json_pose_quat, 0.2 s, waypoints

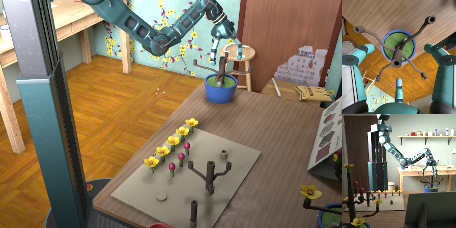R 581 207 205, 5 -4 -100, -97 22 -6, 124, tips 0 -70 153, 61 35 153, -61 35 153. Base. Camera 248 -1156 824, 7 83 -55, 100 -8 0
{"arm": {"position": [0.581, 0.207, 0.205], "rotation": [0.010, -0.625, 0.780, -0.032], "gripper": 0.124, "thumb": [0.000, -0.070, 0.153], "index": [0.061, 0.035, 0.153], "middle": [-0.061, 0.035, 0.153]}, "base": [0.000, 0.000, 0.000]}

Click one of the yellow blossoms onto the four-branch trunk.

{"arm": {"position": [0.564, 0.183, 0.232], "rotation": [0.020, -0.602, 0.793, -0.090], "gripper": 0.107, "thumb": [0.000, -0.066, 0.153], "index": [0.051, 0.029, 0.153], "middle": [-0.051, 0.029, 0.153]}}
